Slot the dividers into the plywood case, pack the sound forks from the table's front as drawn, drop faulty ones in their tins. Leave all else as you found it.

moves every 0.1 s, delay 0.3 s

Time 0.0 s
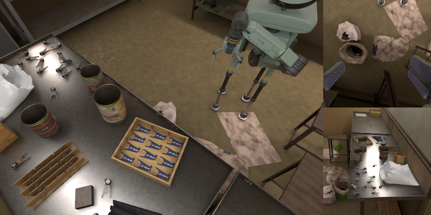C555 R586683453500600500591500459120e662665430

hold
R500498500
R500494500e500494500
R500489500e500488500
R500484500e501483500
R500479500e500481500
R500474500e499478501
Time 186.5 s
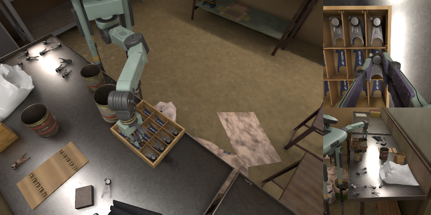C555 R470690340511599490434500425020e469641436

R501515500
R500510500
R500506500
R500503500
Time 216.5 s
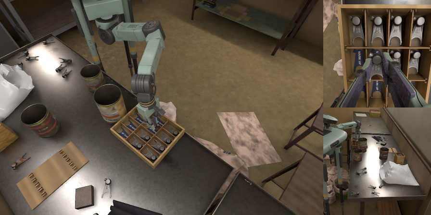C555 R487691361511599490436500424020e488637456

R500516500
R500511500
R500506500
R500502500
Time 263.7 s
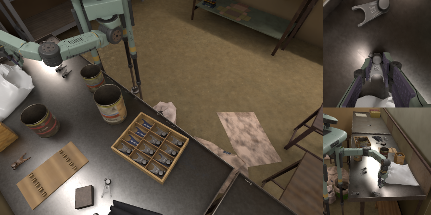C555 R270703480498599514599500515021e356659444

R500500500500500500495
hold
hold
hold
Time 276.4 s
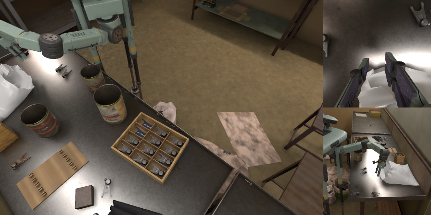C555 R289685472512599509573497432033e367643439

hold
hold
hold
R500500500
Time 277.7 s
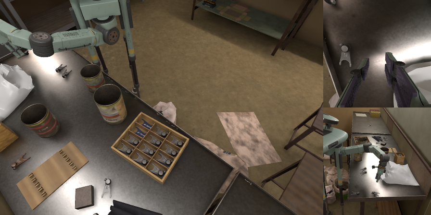C555 R276687488512599508558500418033e350645447

B500500485
hold
hold
hold
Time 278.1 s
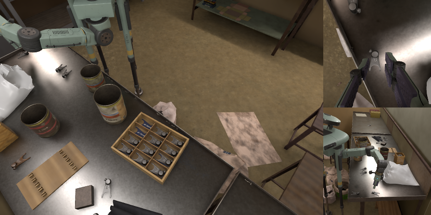C555 R267687507513599506545499411033e334645455

hold
R500504500
R500509500
R500512499
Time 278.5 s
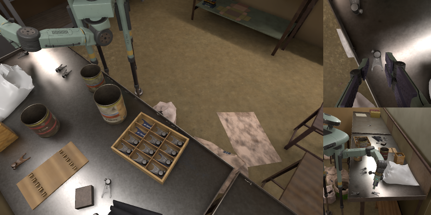C555 R267687507513599506545500411033e333645456

R500513500
R500510500
R499505500
hold
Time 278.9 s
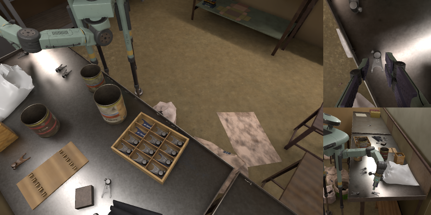C555 R267690507513599506545500411033e333647455

R500500500
hold
hold
R500505500
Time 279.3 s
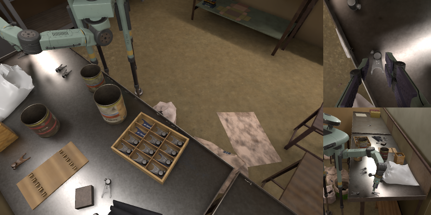C555 R267693507513599506545500411033e333648454

R500511499500500500495
R500515499
R500516500501499501500
R501515500
R501512499500500500500
R500509500
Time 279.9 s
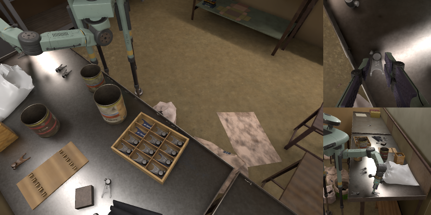C555 R267697507513599506545500411028e333650454

R499506500500500500493
R500503500
hold
R500501500
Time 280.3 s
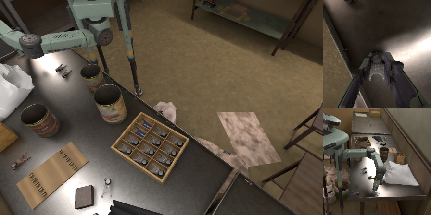C555 R267702507513599507545500411028e333653452

R500501500500500500496
hold
R500501500500500500495
hold
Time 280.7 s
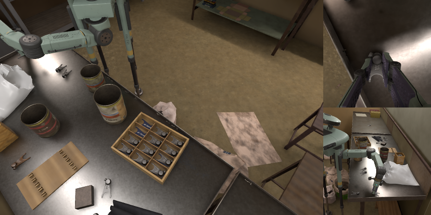C555 R267703507513599507546501411021e333653452

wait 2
R500494500
R500486500
R500477500
R501472500499499500500
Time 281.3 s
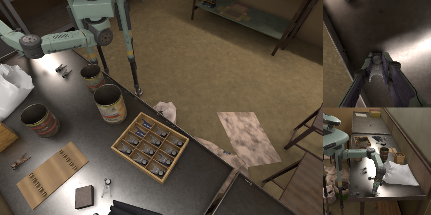C555 R267703507512599507546501411021e333653452

R505471497498493499500
R511473492498485499500
R523478482497477499500
R535482474496472498500
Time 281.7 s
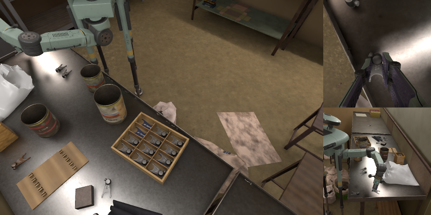C555 R267695507512599507546500411021e334649453

R542489470496471497500
R543496469496472497500
R544499467496472498500
R544499467496472498500
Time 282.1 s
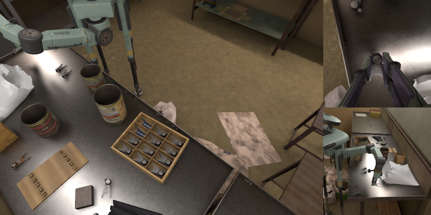C555 R276685500512599506571496430021e342641446

R543499467496472497500
R543500466496472497500
R542500465496472498500
R540499464495472498500
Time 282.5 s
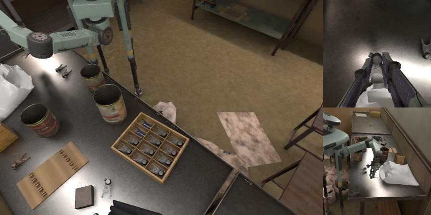C555 R295683486512599505593491466021e361637432

R540499462495472498500e550501486
R539500461496472499500e550506488
R536501460496472499500e551500494
R536500458496472498500e551496499
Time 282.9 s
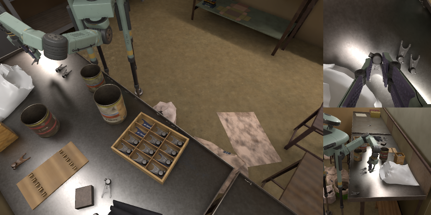C555 R315683469512599503598487513021e389633422

R534499458496473498500
R533500457495473499500
R533500458495473499500
R533500457495472499500
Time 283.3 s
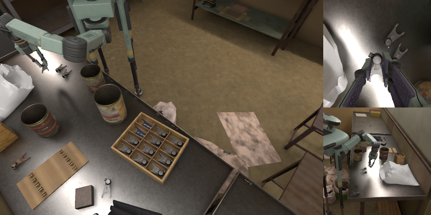C555 R329683453512599503587488549021e406633421

R532500457495473499500
R532500457495473499500
R533500457496472500500
R533500457496472500500
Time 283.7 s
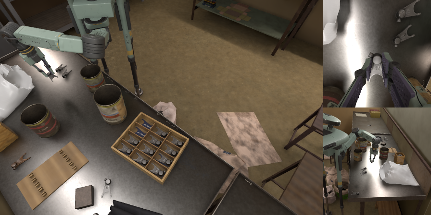C555 R344683434512599502559491580021e426631424

R532499457495473500500
R532500457495473499500
R533500457495473499500e517510504
R533500457495472500500e515514501
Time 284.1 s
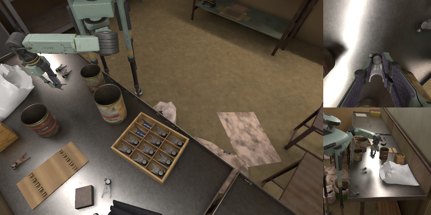C555 R358684416512599501521496598021e439630429

R532500457495472500500
R532500458495473500500
R533500456495473500500
R532500457495473500500
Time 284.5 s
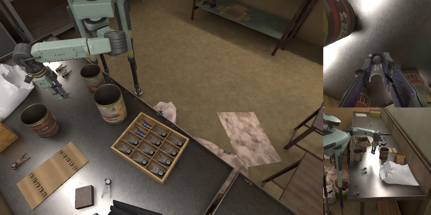C555 R374684394512599499474504597021e448633432

R532500457495473500500
R533500458495473501500
R535500460495472501500
R538500461495472500500
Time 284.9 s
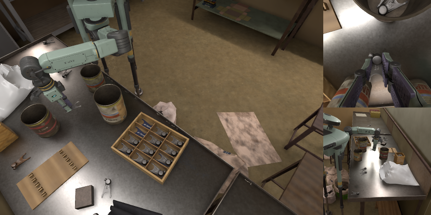C555 R386684378512599498441509581021e450633433

R539500465495472500500
R542500468495472501500
R544500471495473501500
R546500474495473501500
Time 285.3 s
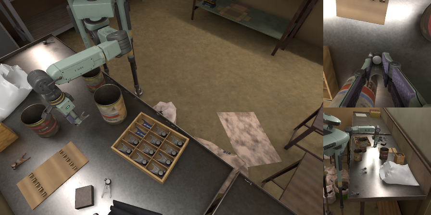C555 R402684360512599497414512549021e450634432

R547499476495472501500
R548500480495472501500
R549501487495472501500
R551502496495471501500
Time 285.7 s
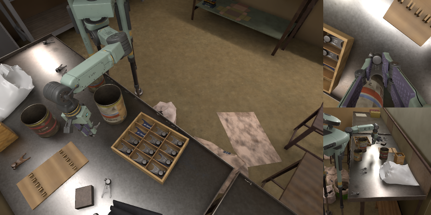C555 R421684347512599496401512508021e450636432

R550502508495471501500
R549503519495471501500
R546504525496472502500
R543507526497473502500
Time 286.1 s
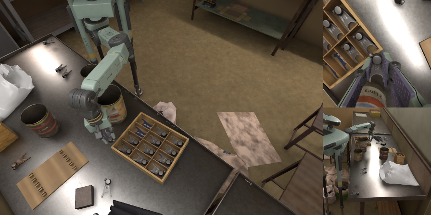C555 R443684341512599494407509464021e452638432

R536509523497477502500
R527510517498483501500
R518507511499488501500
R509505506499494501500
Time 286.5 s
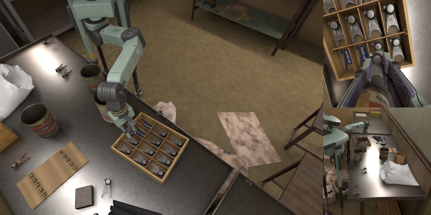C555 R464686350512599493431503428021e466637444

hold
R501500501500499500500
hold
hold
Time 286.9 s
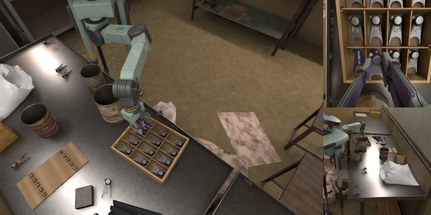C555 R472690356512599492445500416021e472638450

R499505499
R499512499500499499500
R500517499
R500518500
